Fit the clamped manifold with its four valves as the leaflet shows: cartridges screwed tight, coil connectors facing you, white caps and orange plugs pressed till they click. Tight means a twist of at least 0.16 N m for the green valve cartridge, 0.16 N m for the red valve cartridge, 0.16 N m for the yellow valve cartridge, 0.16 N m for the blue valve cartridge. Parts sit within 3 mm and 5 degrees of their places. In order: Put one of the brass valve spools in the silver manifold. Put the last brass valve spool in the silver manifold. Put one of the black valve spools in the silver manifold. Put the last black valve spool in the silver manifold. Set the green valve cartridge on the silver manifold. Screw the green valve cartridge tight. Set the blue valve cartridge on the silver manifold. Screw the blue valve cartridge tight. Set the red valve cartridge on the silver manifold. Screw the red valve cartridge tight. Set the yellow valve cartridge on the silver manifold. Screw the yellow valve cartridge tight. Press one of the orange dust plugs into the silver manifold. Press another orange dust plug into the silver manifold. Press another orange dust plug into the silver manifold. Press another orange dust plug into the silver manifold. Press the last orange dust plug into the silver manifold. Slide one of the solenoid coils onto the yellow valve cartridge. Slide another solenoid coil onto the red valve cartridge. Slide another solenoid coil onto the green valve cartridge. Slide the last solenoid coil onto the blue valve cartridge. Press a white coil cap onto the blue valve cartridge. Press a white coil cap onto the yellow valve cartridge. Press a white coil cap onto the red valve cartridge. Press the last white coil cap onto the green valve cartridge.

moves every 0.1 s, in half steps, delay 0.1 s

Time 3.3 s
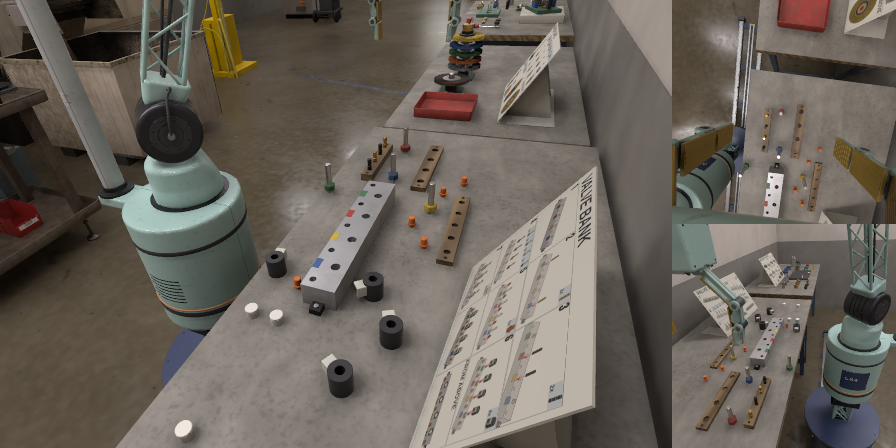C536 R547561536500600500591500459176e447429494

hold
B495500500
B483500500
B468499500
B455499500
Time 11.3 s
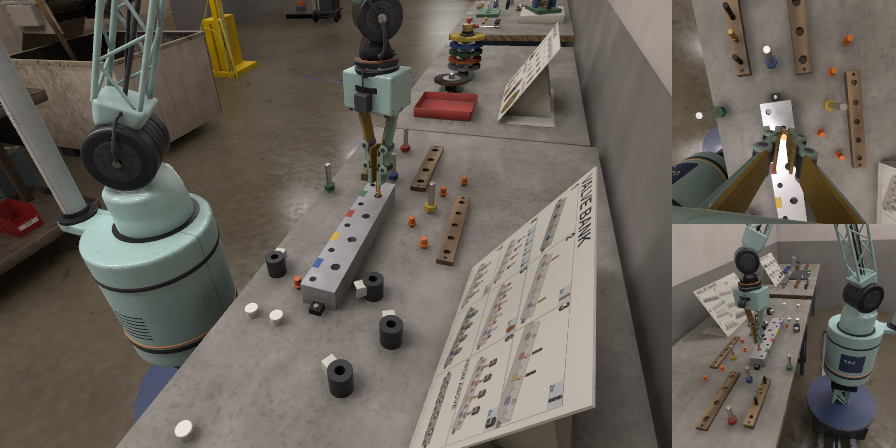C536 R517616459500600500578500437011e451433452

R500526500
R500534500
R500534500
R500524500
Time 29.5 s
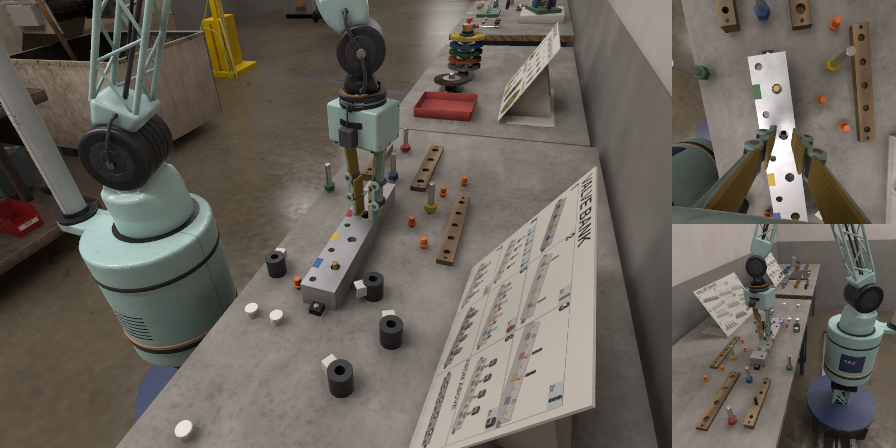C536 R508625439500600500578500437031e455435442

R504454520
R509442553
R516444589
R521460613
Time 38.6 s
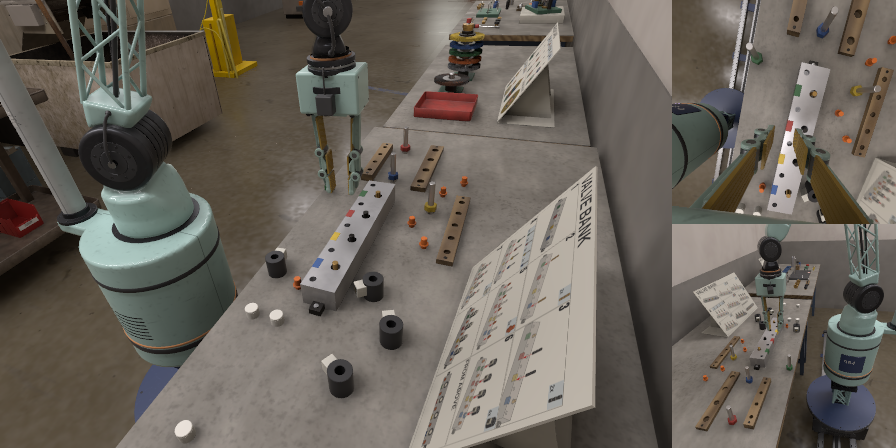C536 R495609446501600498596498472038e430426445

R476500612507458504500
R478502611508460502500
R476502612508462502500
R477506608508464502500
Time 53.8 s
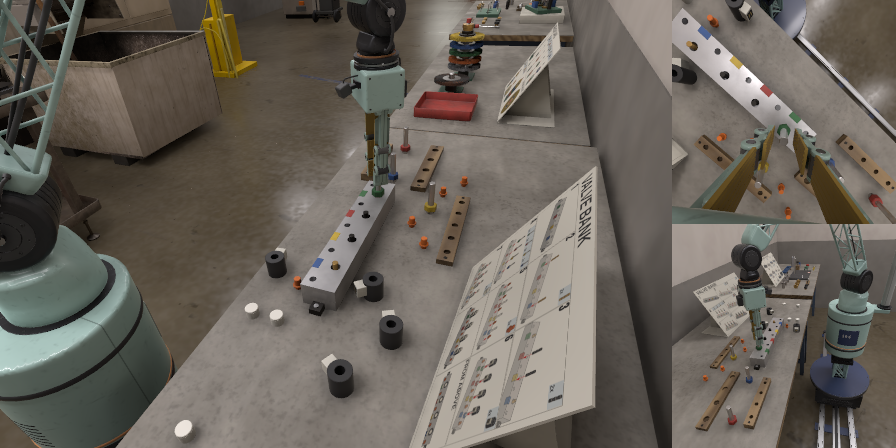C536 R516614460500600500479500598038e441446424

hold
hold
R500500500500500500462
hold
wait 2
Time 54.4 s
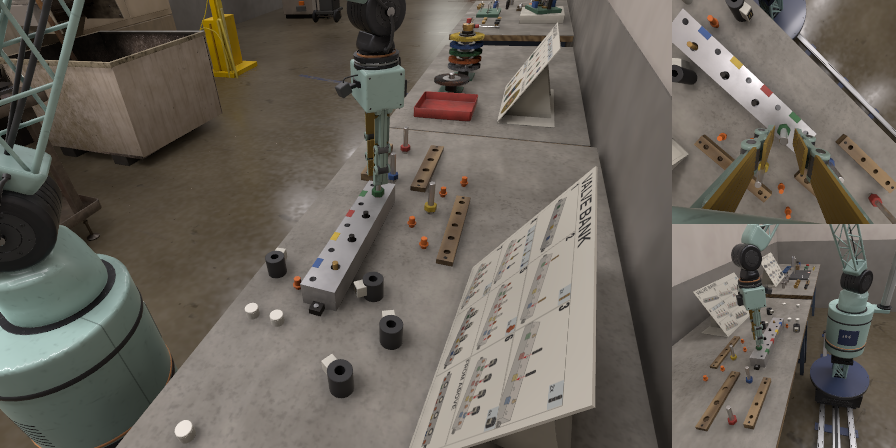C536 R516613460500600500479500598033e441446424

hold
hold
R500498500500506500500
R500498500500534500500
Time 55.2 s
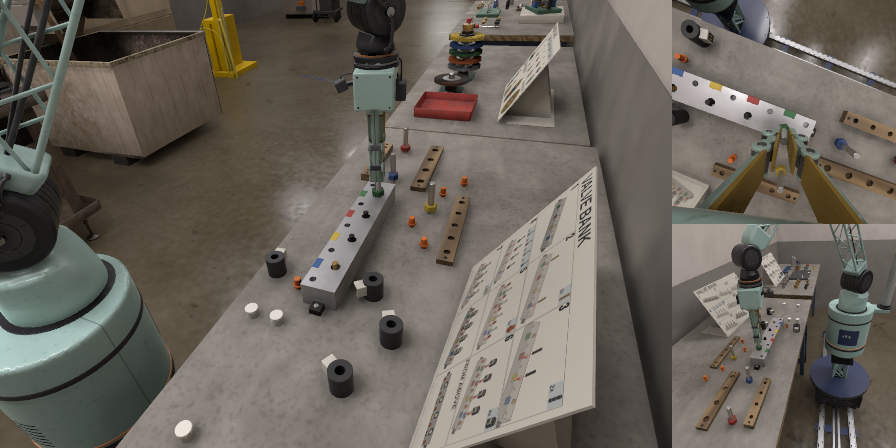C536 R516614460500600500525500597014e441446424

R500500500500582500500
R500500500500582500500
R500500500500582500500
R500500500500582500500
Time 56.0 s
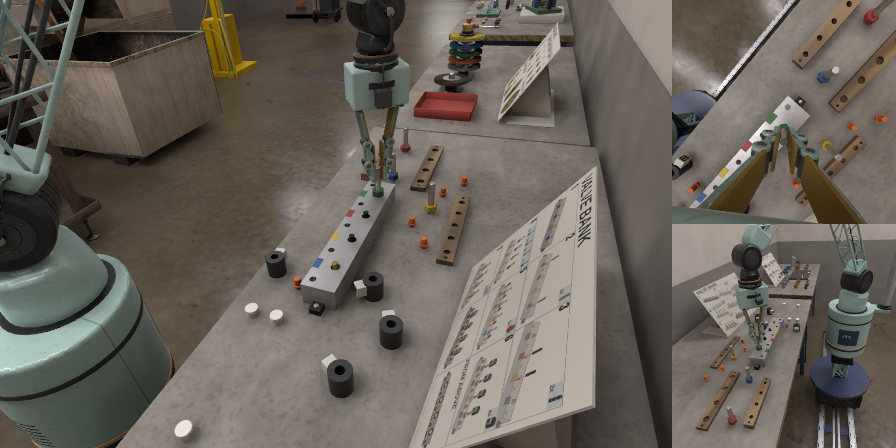C536 R517614460500600500600500503014e441446424

R499500497500584500500
R498500499500582500500
R498500499499582502500
R498500499499582502500
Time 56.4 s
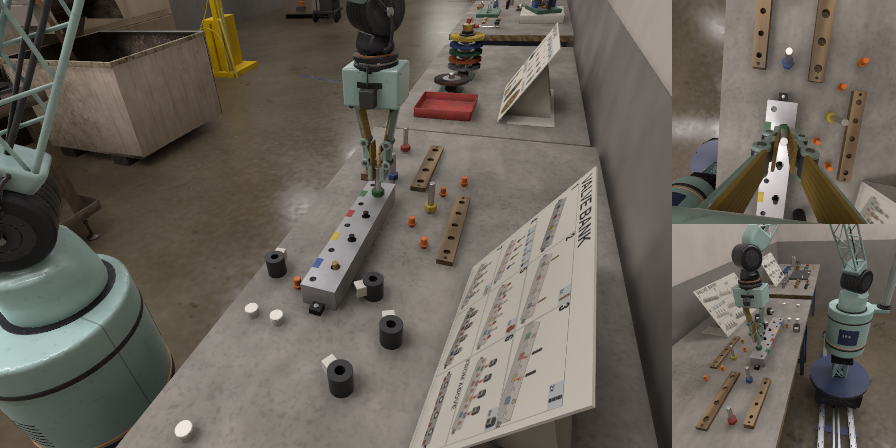C536 R517614460501600500588500452014e440446424

R498500499500584500500
R498500499500582500500
R498500499502582501500
R498500499501582503500
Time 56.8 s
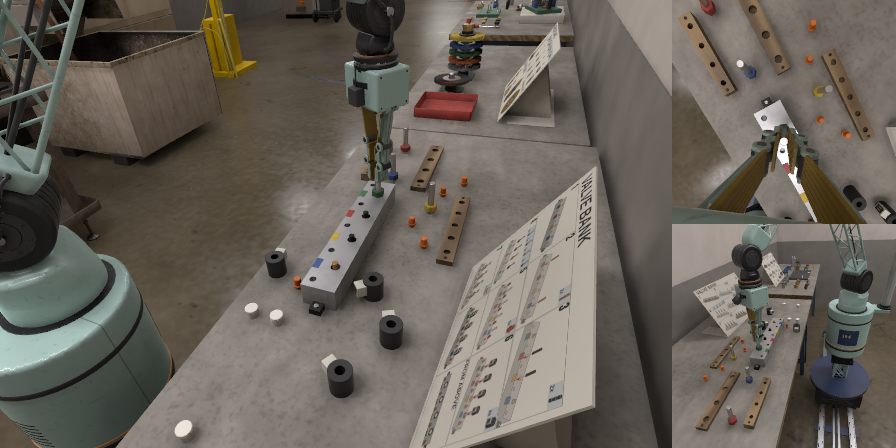C536 R517614460501600500544500410014e441446424

R498500499499582502500
R498500499499584502500
R496500499500584500500
R497500501500582500500
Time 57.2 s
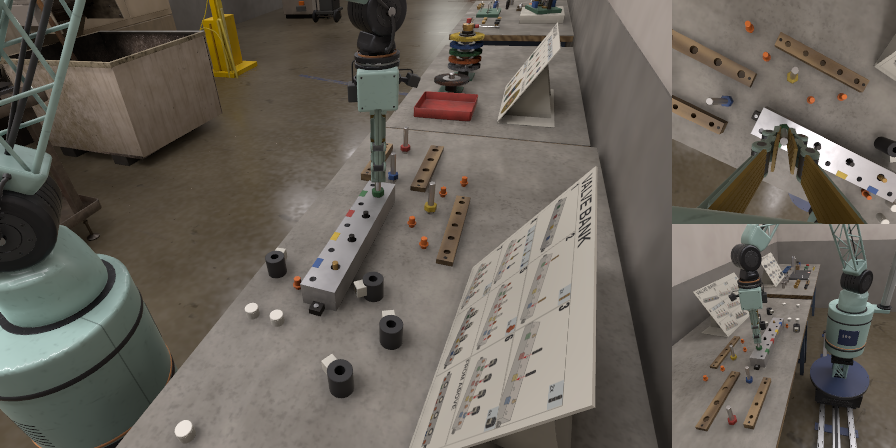C536 R517614459500600500477500403014e441446424

R497500501500582500500
R497500501502582501500
R497500501502582501500
R497500501502582501500
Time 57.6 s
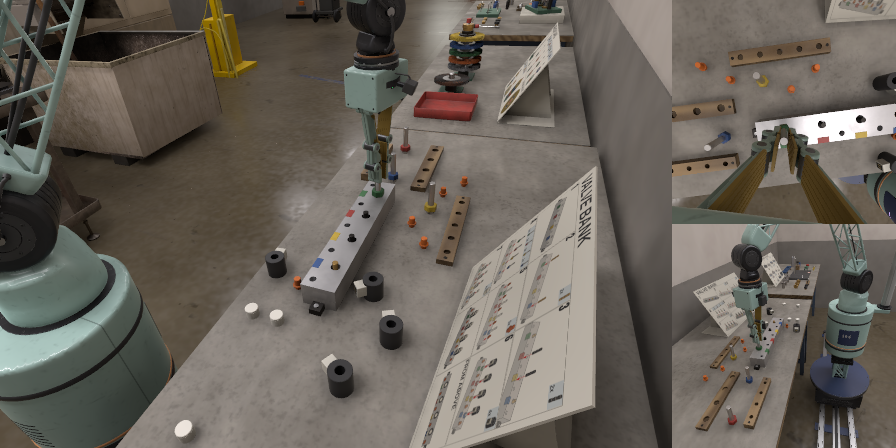C536 R517614459500600500431500427014e441446424

R497500501502582501500
R497500501502584501500
R497500501500582500500
R497500501500582500500
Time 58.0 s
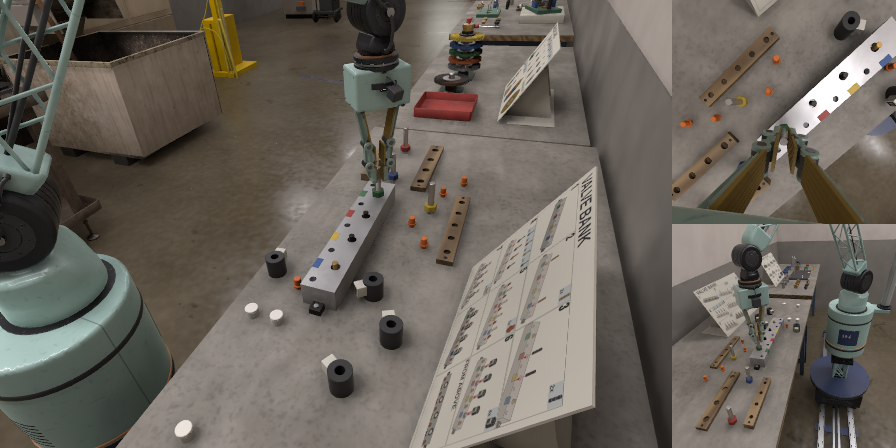C536 R517614459500600500402500480014e441446424

R499500502502582501500
R499500502502584501500
R499500502502584501500
R499500502500582500500
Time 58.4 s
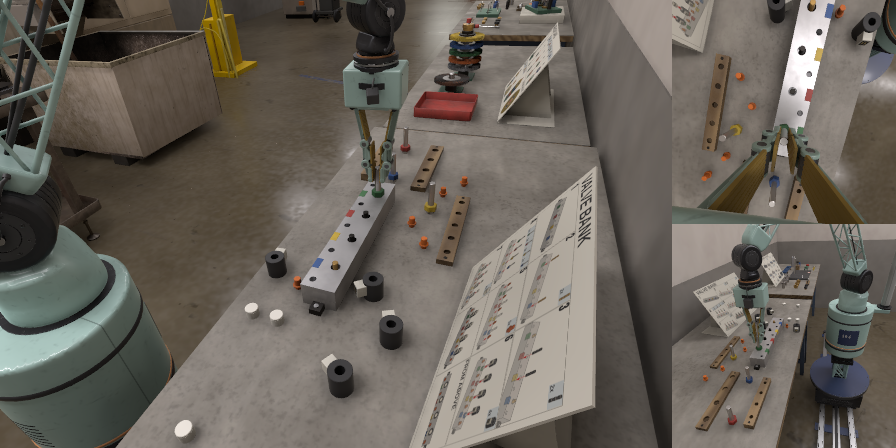C536 R517614459500600500408500539014e441446424

R499500502500582500500
R499500502500562500500
R499500502502528501500
hold
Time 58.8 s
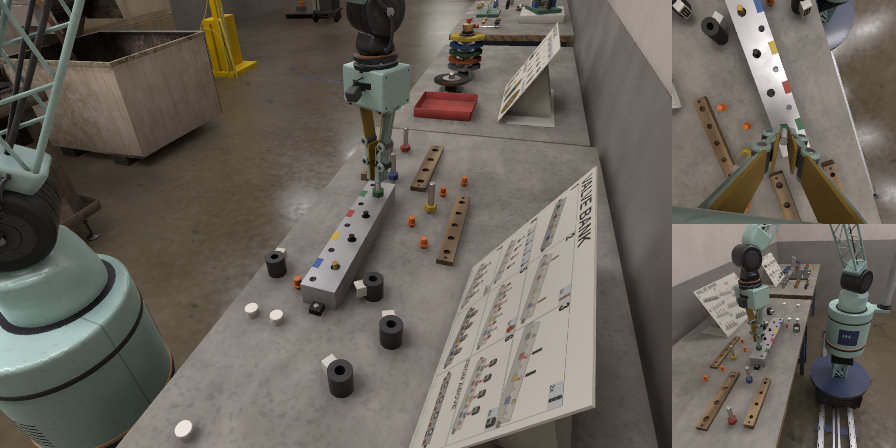C536 R516614459500600500439500579014e441446424

hold
R499500502500500500510
R499500502500500500509
hold
R500500500502498501500
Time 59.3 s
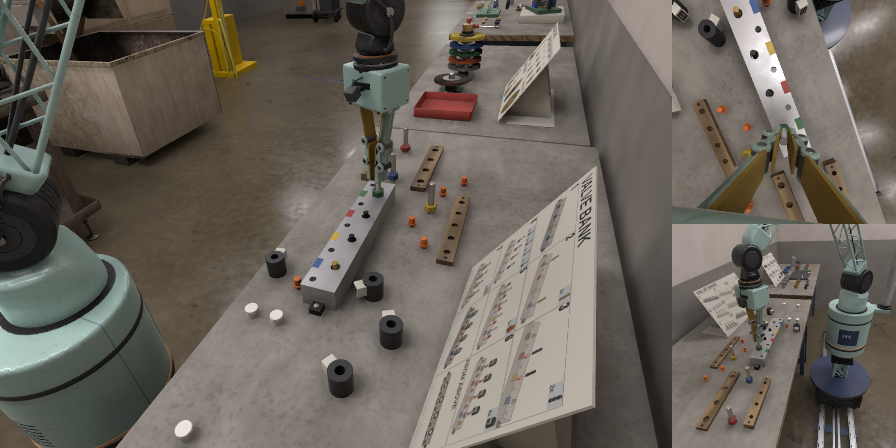C536 R516614459500600499439501579016e441446424

R500500500502490501500
R501500498500462500500
R500500500500434500500
R500500500500420500500
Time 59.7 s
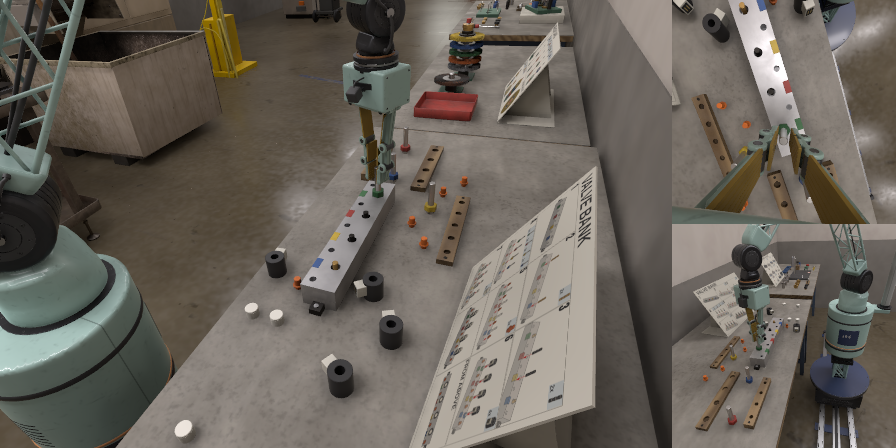C536 R516614460500600500430500572023e441446424

R500500500500416500500
R500500500500416500500
R500500500500418500500
R500500500500418500500
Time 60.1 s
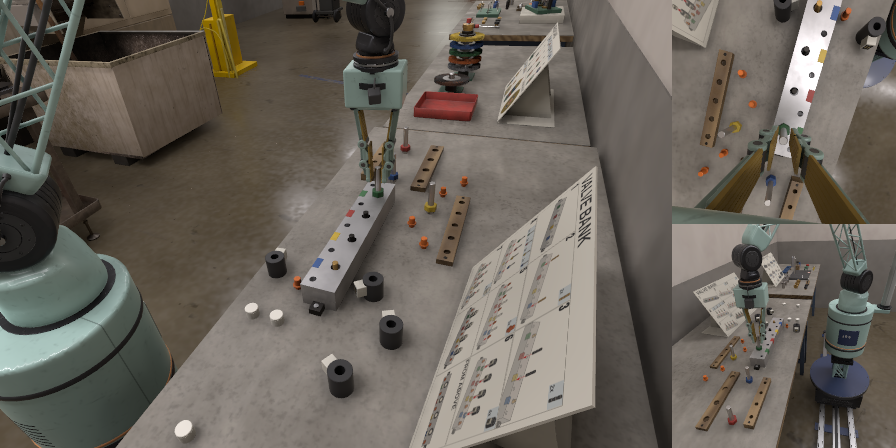C536 R516614460500600500402500519023e441446424

R500500500500418500500
R500500500500418500500
R500500500500416500500
R500500500500416500500
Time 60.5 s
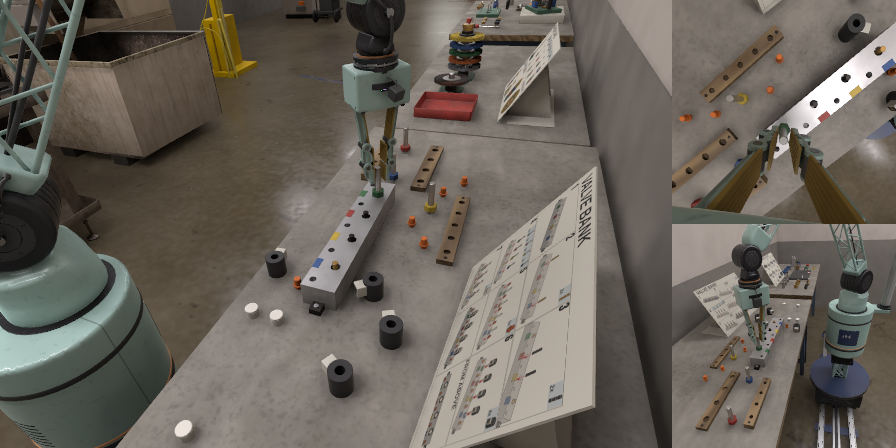C536 R516614460500600500408500460023e441446424

R500500500500418500500
R500500500500418500500
R500500500500418500500
R500500500500418500500
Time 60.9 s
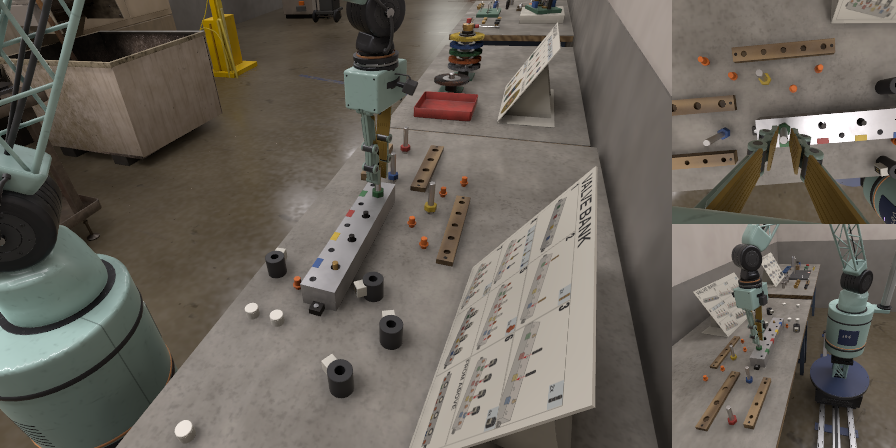C536 R516614460500600500448500415023e441446424

R500500500500418500500
R500500500500418500500
R500500500500416500500
R500500500500416500500
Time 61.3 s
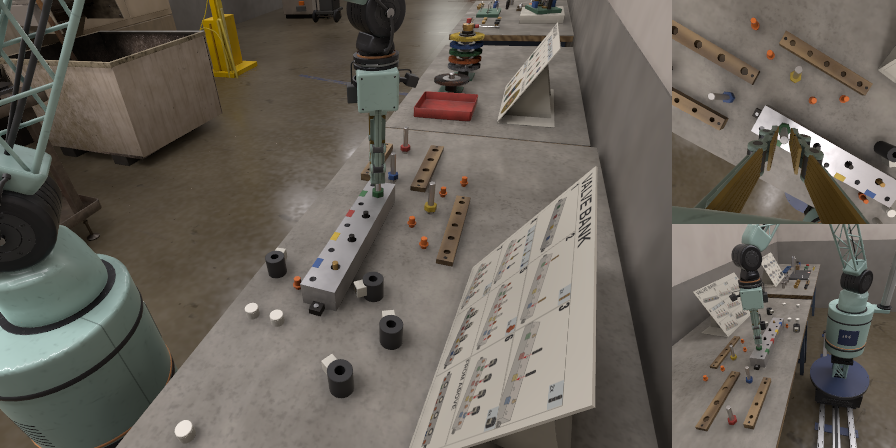C536 R516614460500600500505500400023e441446424

R500500500500418500500
R500500500500418500500
R500500500500418500500
R500500500500418500500
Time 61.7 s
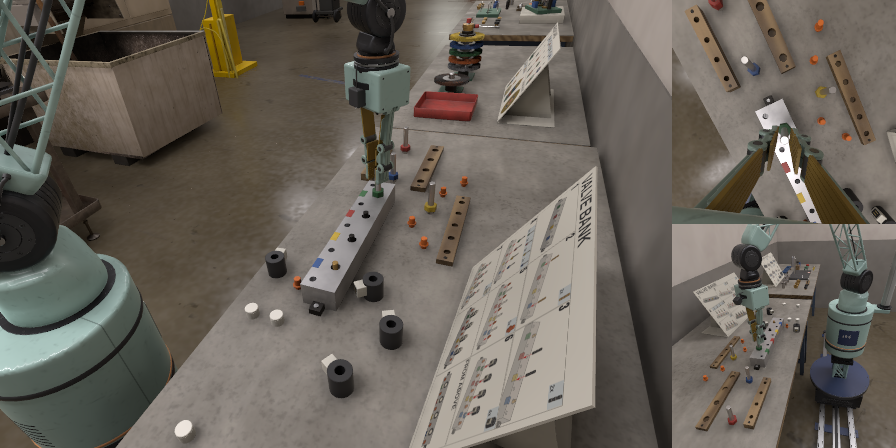C536 R516614460500600500562501421023e441446424

R502500501500418500500
R502500501500418500500
R500500500501418498500
R500500500501418498500
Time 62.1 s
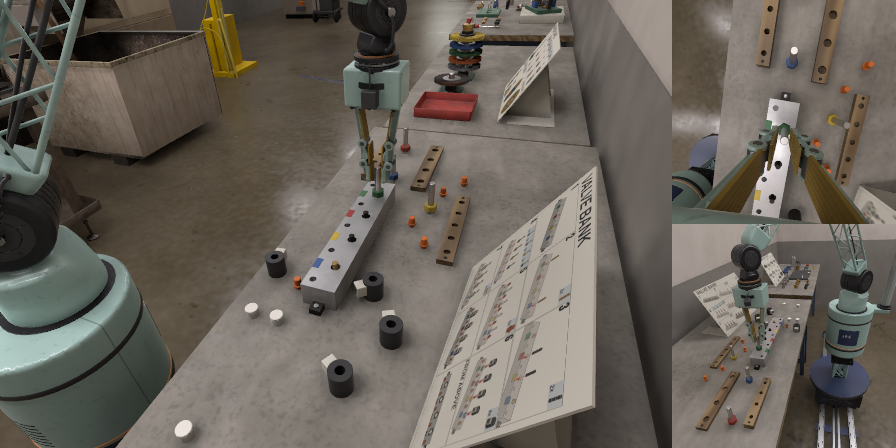C536 R517614460499600500596501471023e441446424

R500498500500418500500
R500500500500418500500
R498500499500416500500
R500500500500416500500
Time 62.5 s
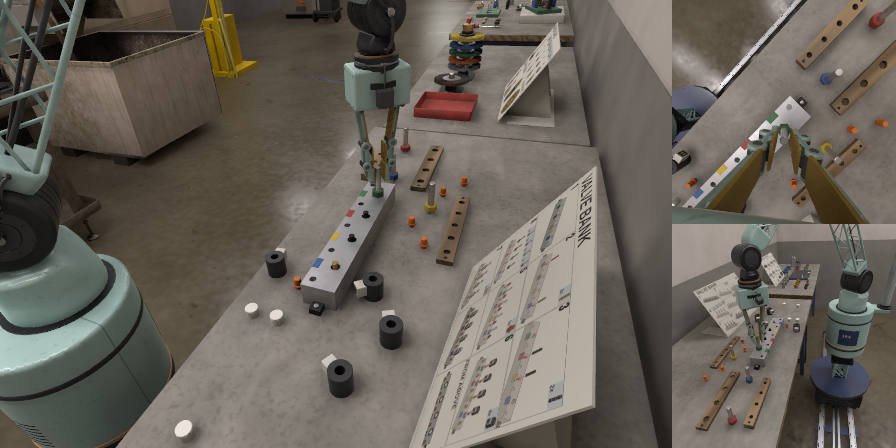C536 R517614460500600500595500530023e441446424

R500500500500418500500
R500500500500418500500
R500500500500418500500
R500500500500418500500
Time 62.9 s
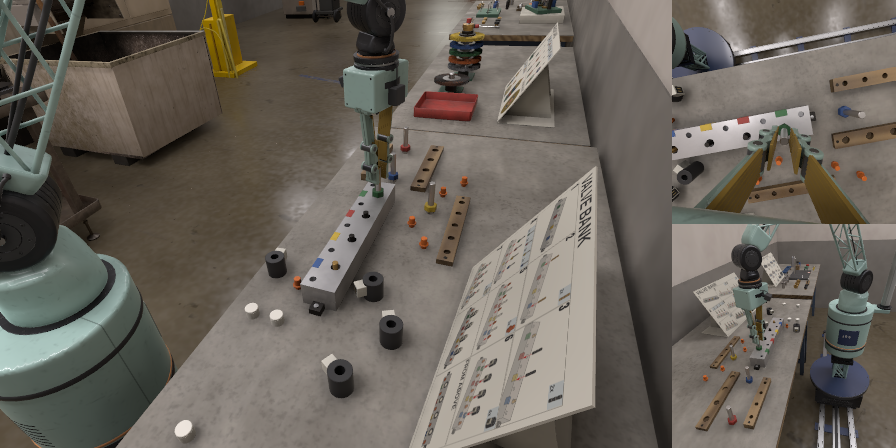C536 R516614460500600500561500579023e441446424

R500500500500418500500
R500500500500416500500
R500500500500418500500
R500500500500442500500
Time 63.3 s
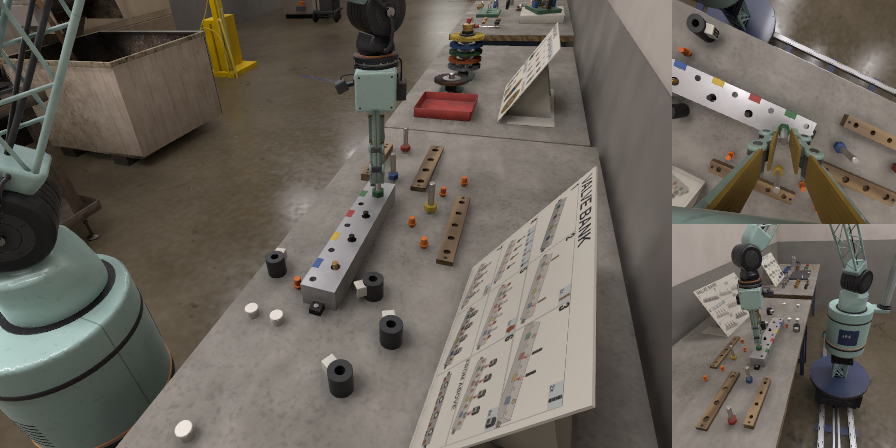C536 R516614460500600500497500600023e441446424

R500500500500474500500
hold
hold
R500500500500502500477
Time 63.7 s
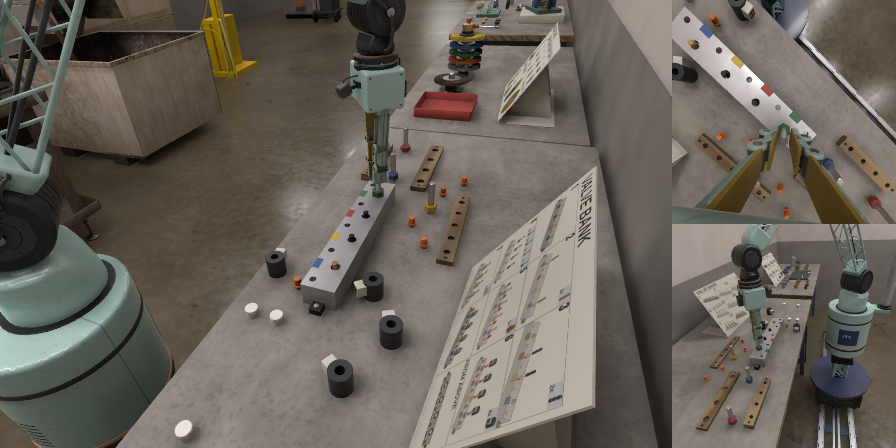C536 R516614460500600500478500597023e441446424

hold
hold
hold
hold
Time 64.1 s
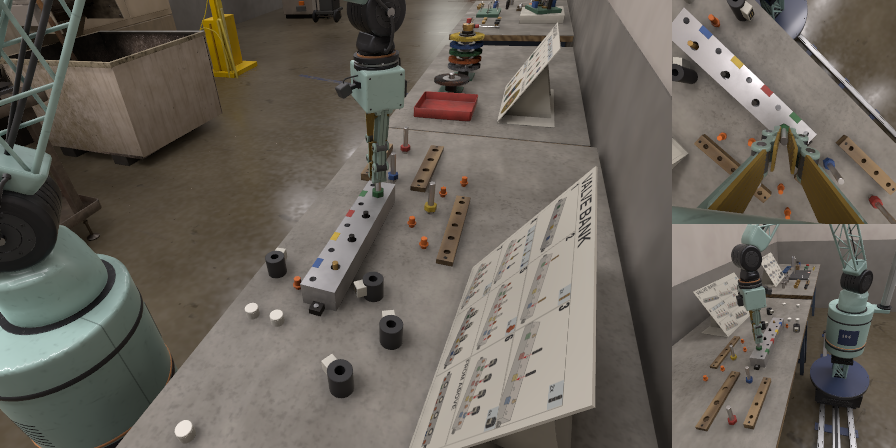C536 R516614459500600500478500598014e441446424

R500500500500524500500
R500500500500556500500
R500500500500578500500
R500500500500584500500
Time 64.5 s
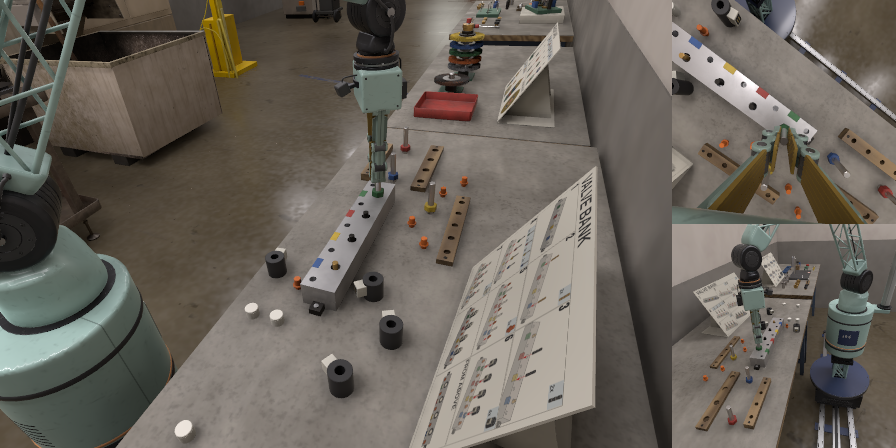C536 R516614460500600500497500600014e441446424

R500500500500582500500
R500500500500582500500
R500500500500582500500
R500500500500582500500
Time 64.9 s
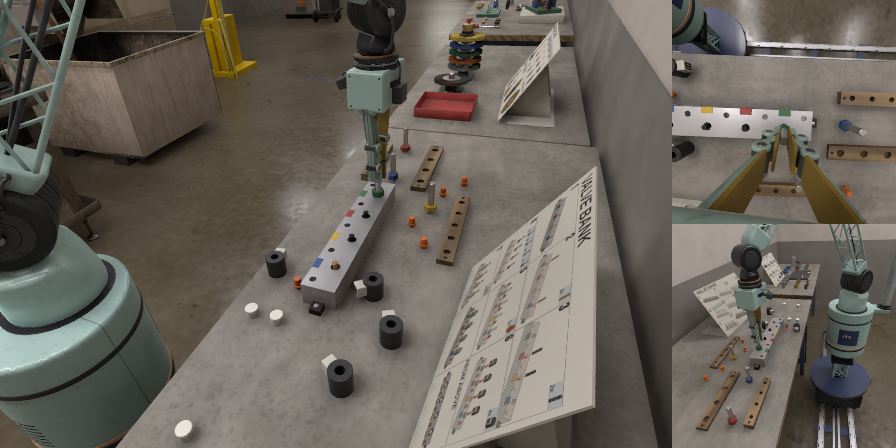C536 R516614460500600500561500579014e441446424

R500500500500584500500
R501500498500584500500
R501500498500584500500
R501500498500582500500
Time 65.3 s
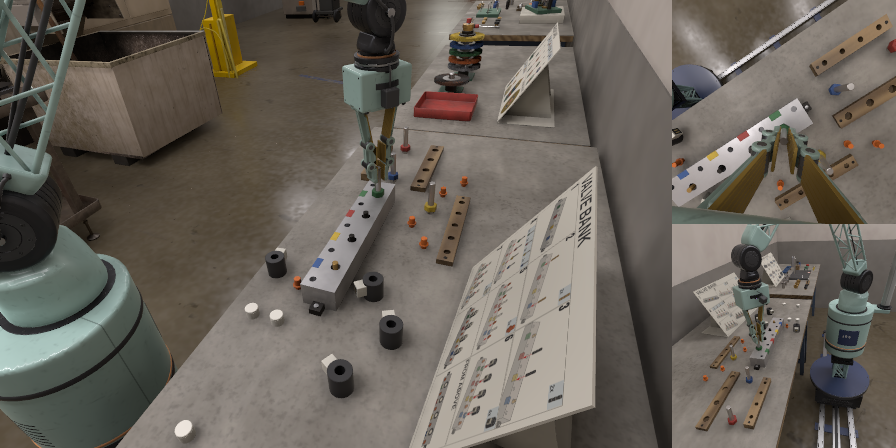C536 R517614460500600500593500537014e441446424

R501500498500582500500
R501500498500582500500
R499500497500582500500
R499500497500582500500
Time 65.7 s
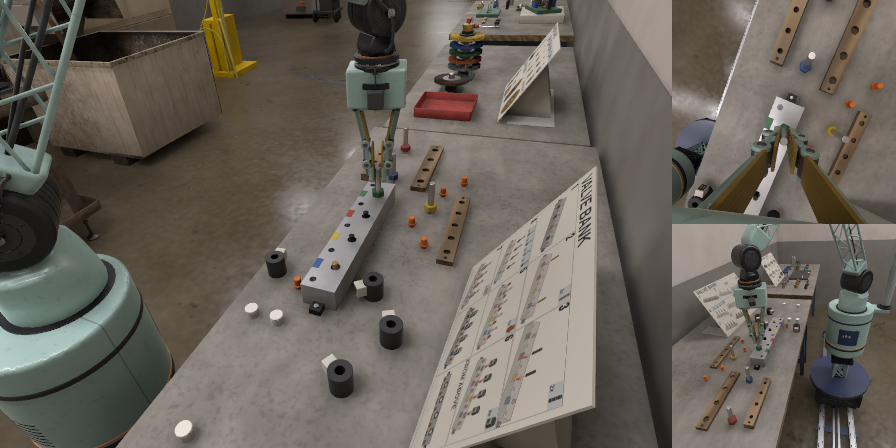C536 R517614460500600501597500477014e441446424

R499500497500582500500
R499500497499582502500
R499500497499582502500
R499500497499584502500
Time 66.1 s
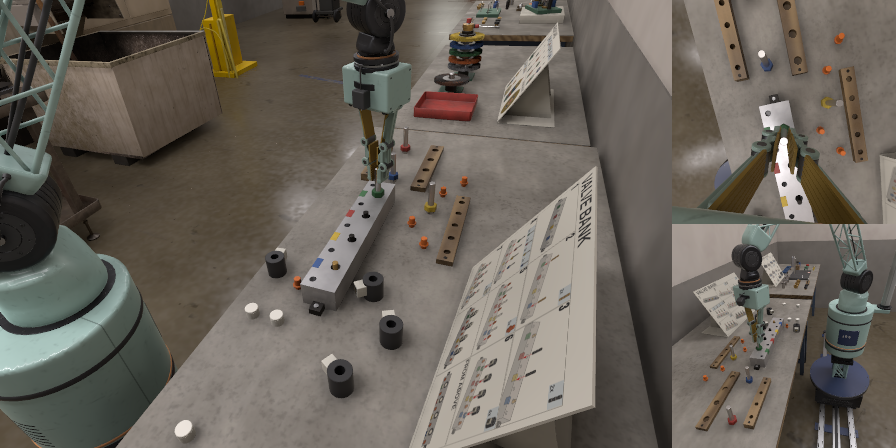C536 R517614460500600501561500421014e441446424

R498500499500582500500
R498500499499582502500
R498500499499582502500
R498500499499584502500
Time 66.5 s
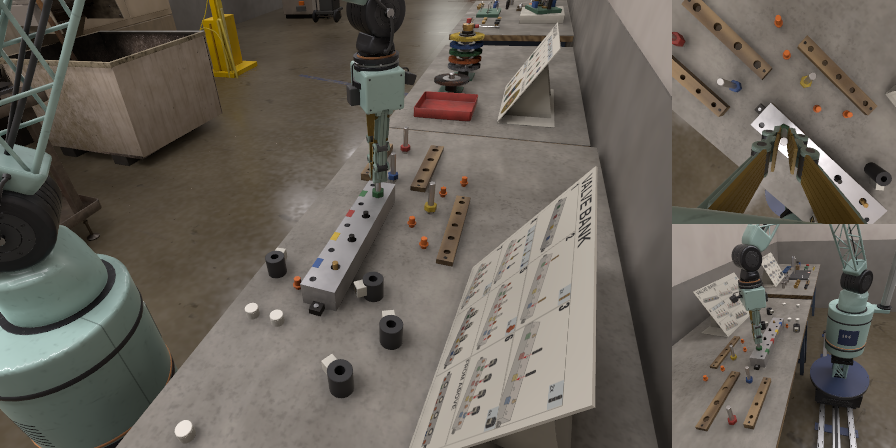C536 R517614460501600500513500401014e441446424

R496500499500584500500
R498500499500582500500
R498500499500582500500
R498500499500582500500
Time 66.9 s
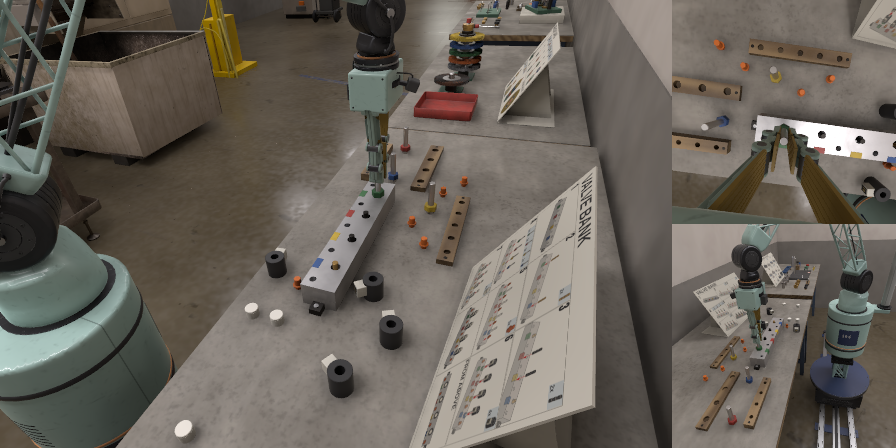C536 R517614459500600500447500415014e441446424

R498500499502582501500
R497500501502584501500
R497500501502584501500
R497500501500582500500
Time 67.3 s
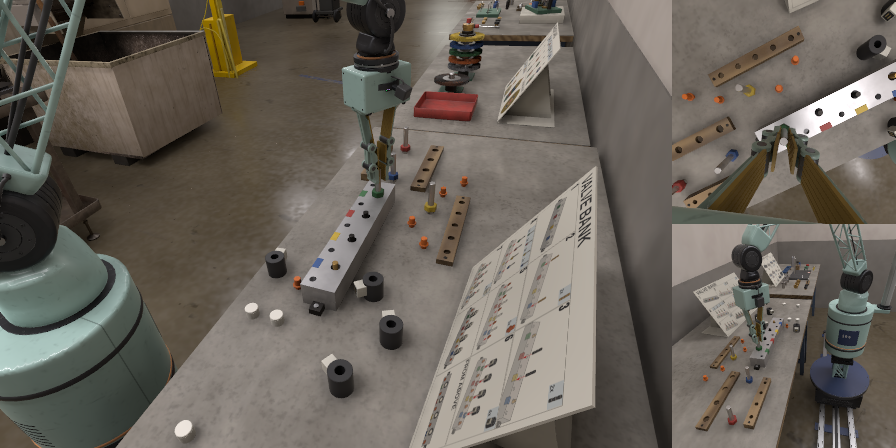C536 R517614459500600500411500454014e441446424

R497500501499582502500
R497500501500582500500
R499500502502584501500
R499500502502582501500
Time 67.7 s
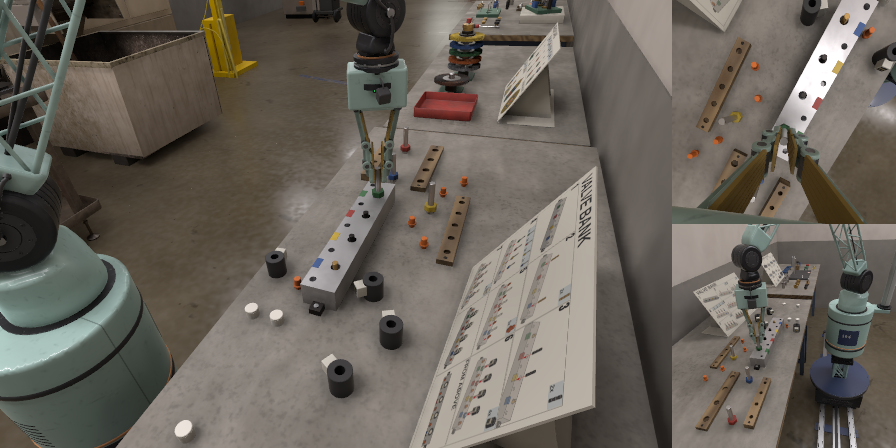C536 R517614459500600499402501520014e441446424

R499500502502582501500
R499500502500582500500
R499500502500570500500
R499500502500540500500
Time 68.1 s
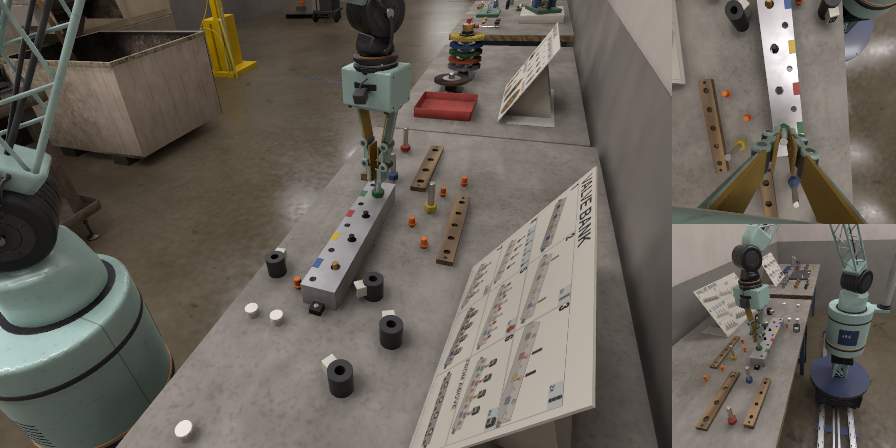C536 R516614459500600500430500572014e441446424

hold
hold
R500500500500498500510
R500500500500498500509
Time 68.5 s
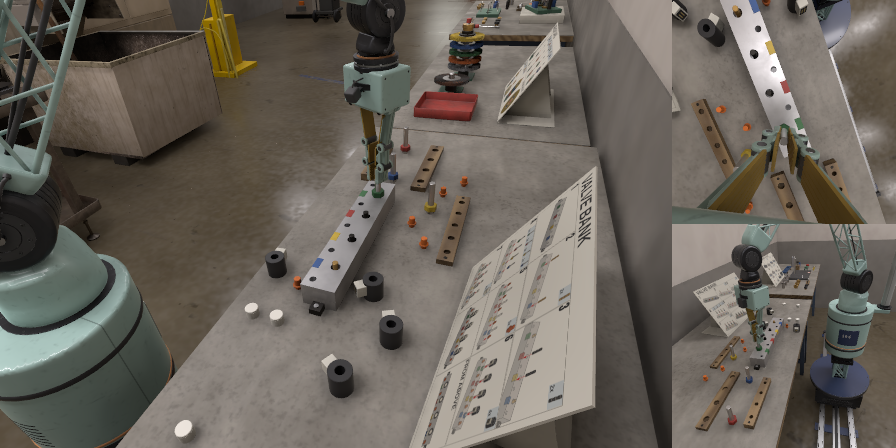C536 R516614459500600500439500579014e441446424

hold
hold
R500500500500498500500
R500500500502472501500
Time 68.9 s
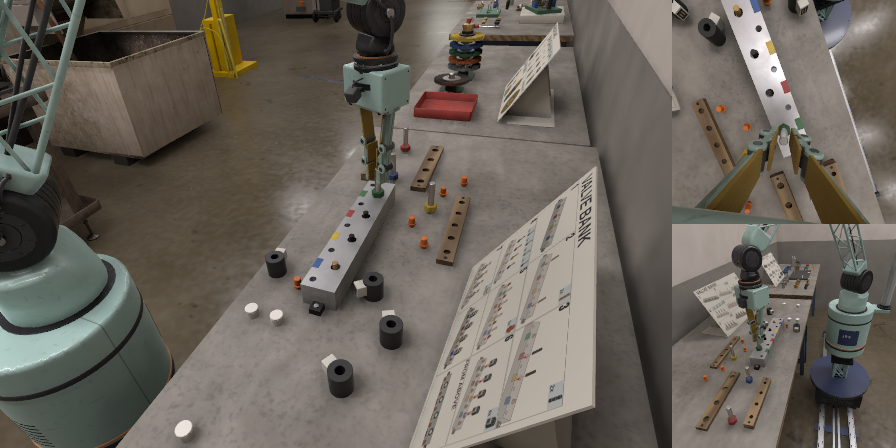C536 R516614459500600500438500579023e441446424

R500500500502440501500
R500500500500422500500
R499500502500416500500
R500500500500416500500
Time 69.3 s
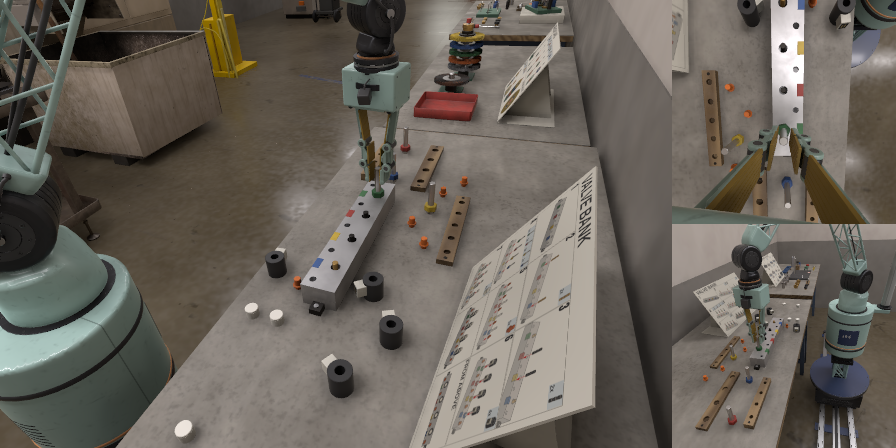C536 R516614460500600500408500538023e441446424

R500500500500418500500
R500500500500418500500
R500500500500418500500
R500500500500418500500
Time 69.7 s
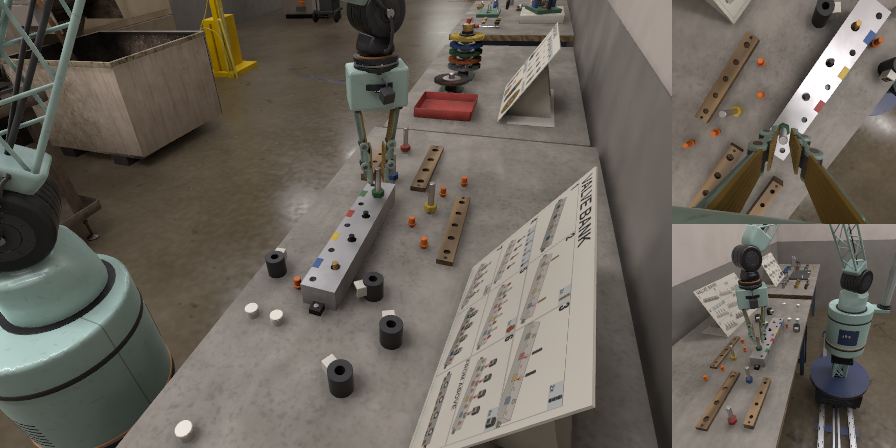C536 R516614460500600500401500486023e441446424

R500500500500418500500
R500500500500416500500
R500500500500416500500
R500500500500418500500
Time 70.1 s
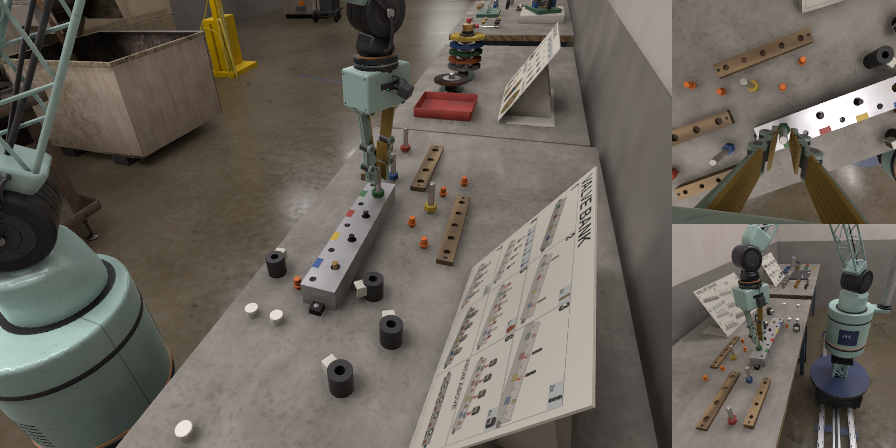C536 R516614460500600500427500432023e441446424

R500500500500418500500
R500500500500418500500
R500500500500418500500
R500500500500418500500
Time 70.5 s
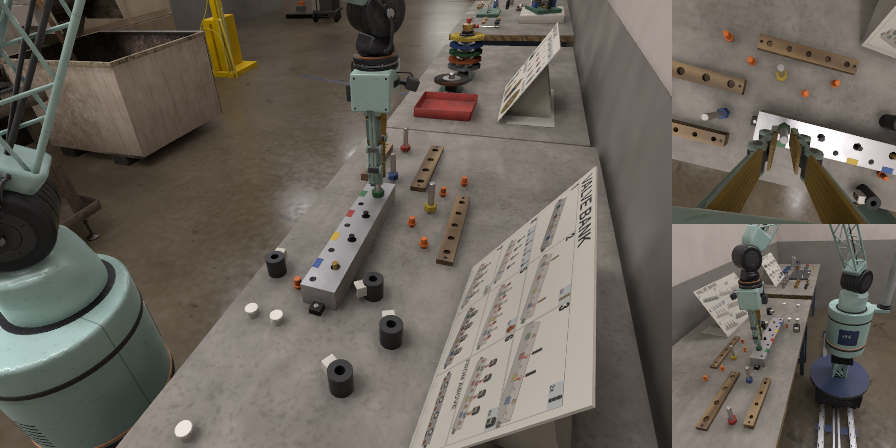C536 R516614460500600500486500401023e441446424

R500500500500416500500
R500500500500416500500
R500500500500418500500
R500500500500418500500
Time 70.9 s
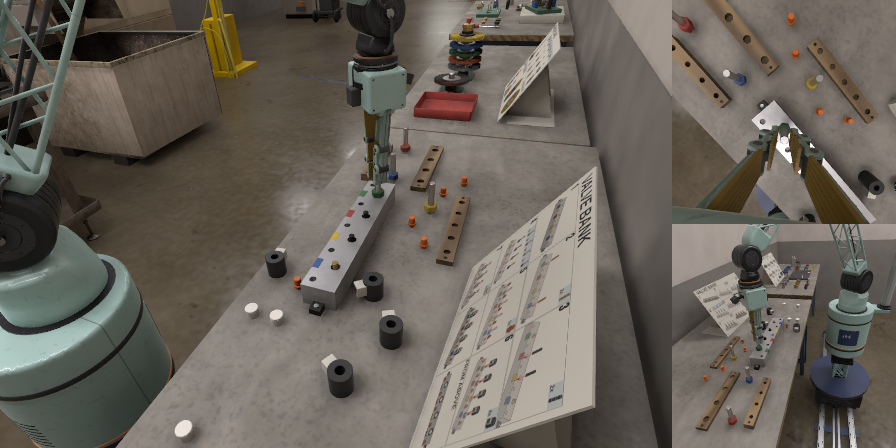C536 R516614460500600500539500408023e441446424

R500500500500418500500
R500500500500418500500
R500500500500418500500
R500500500500418500500
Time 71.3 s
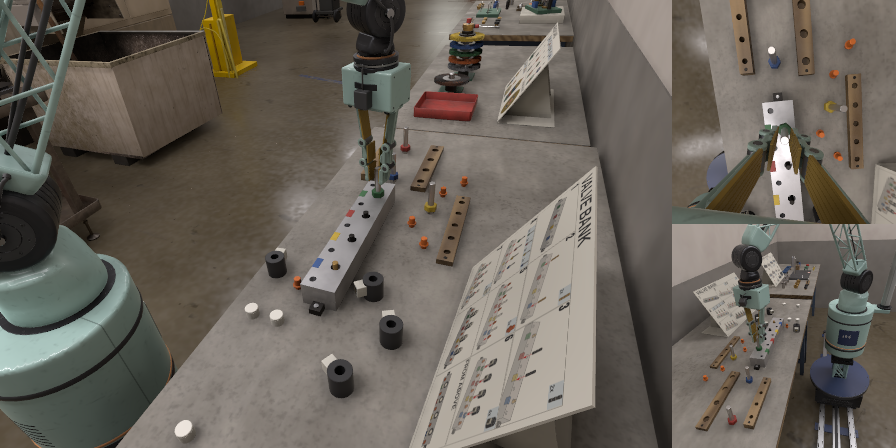C536 R516614460500600500584500446023e441446424

R500500500500416500500
R500500500500416500500
R500500500500418500500
R500500500500418500500
